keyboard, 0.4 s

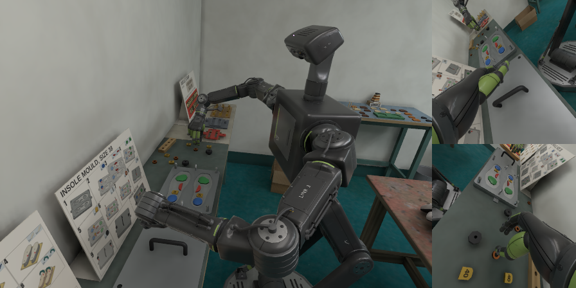R -60 626 1314, 2 100 -2, -32 -1 -95, 34, tips 15 22 125, 24 71 126, 7 72 126, -10 40 65, -21 39 60. L -102 617 610, 0 100 1, -12 1 -99, 0, tips 65 -95 79, 23 -80 105, 5 -84 111, -13 -78 106, -31 -68 91. Base. Camera 699, 2 44 90, 100 -5 0

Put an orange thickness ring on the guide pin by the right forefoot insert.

R> a9 f41 w24 q3 j1
